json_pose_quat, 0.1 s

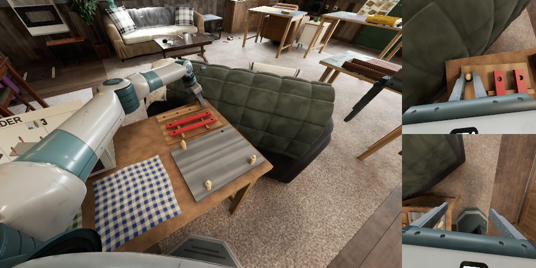R 489 -433 1077, 0 0 -100, -82 -57 0, 128. L 866 123 841, 25 -31 -91, -77 -63 0, 20. Base. Head 9 48. Camera 134 11 1385, 66 11 -75, 16 -99 0
{"right": {"position": [0.489, -0.433, 1.077], "rotation": [0.001, -0.887, 0.462, -0.001], "gripper": 0.128}, "left": {"position": [0.866, 0.123, 0.841], "rotation": [0.089, 0.884, -0.419, 0.186], "gripper": 0.020}, "base": [0.000, 0.000, 0.000], "head": [0.160, 0.838]}

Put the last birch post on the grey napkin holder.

{"right": {"position": [0.489, -0.432, 1.077], "rotation": [0.000, -0.887, 0.461, -0.001]}, "left": {"position": [0.865, 0.123, 0.861], "gripper": 0.000}, "head": [0.161, 0.837]}
